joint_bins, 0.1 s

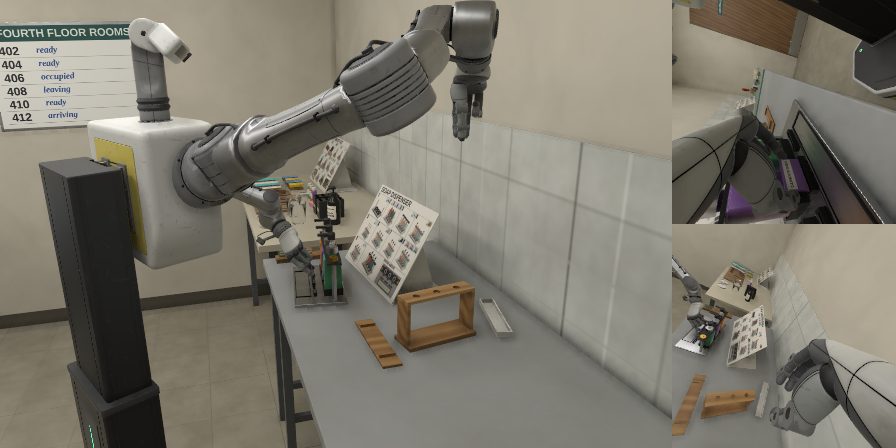R joints 121 105 -96 113 119 -67 -3, 529 -423 1399, -1 0 -100, 82 58 0, 32, tips 15 26 134, 26 74 135, 7 75 136, -11 44 71. L joints 48 61 -73 103 123 -31 -121, 571 164 907, 50 -40 -77, 56 82 -6, 29, tips 13 -19 134, 17 -79 135, 7 -49 67, -11 -46 60. Torso joints 861. Base. Camera -400 -1092 1550, 62 72 -30, 75 -66 -3

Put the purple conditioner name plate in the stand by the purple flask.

128 128 128 128 128 128 128 79 128 128 128 128 128 128 128 128 128 128 128 128 127 128 128 127 128 128 127 34 128 127 128 128 128 128 128 128 128 128 128 128 128 128 128 128
